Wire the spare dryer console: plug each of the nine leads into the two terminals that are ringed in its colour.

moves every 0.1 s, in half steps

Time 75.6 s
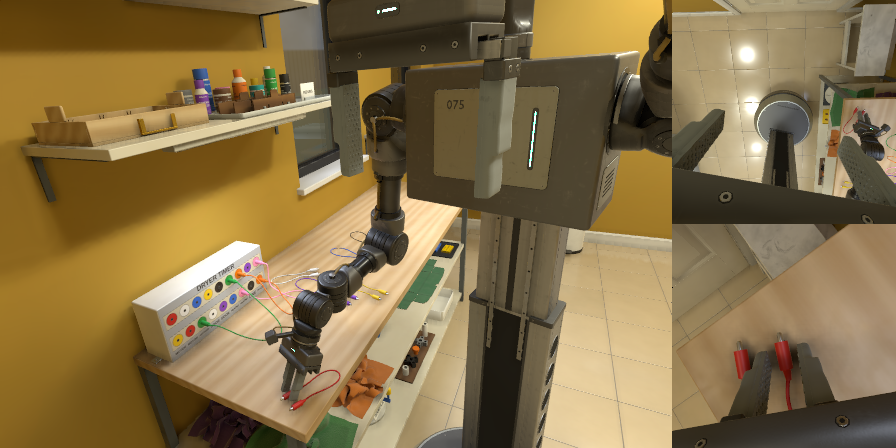C522 R457678424466590473438500578026e526618497 L514522322500600500427500568110e574458347

hold
hold
R500498500
hold
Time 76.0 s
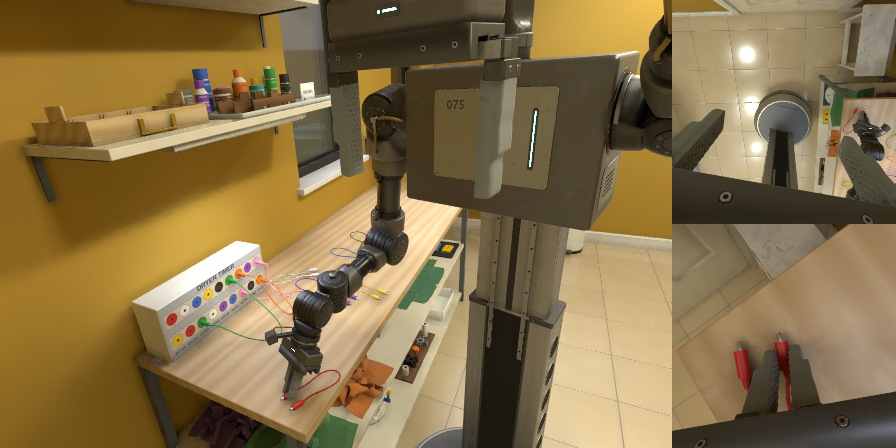C522 R457678424466590473438500578011e526618497 L514522322500600500427500568110e574458347

hold
R498484500500502500500
R494452501500504500500
R466440504498522502500
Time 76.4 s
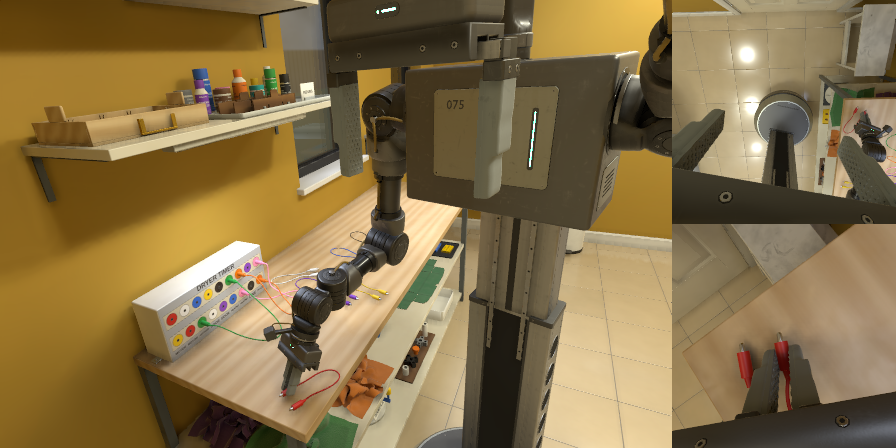C522 R457673424465590473439500579011e526618497 L514522322500600500427500568110e574458347

R420450507497550507500
R386470511495570509500
R372488513498578511500
R371498516500580510500
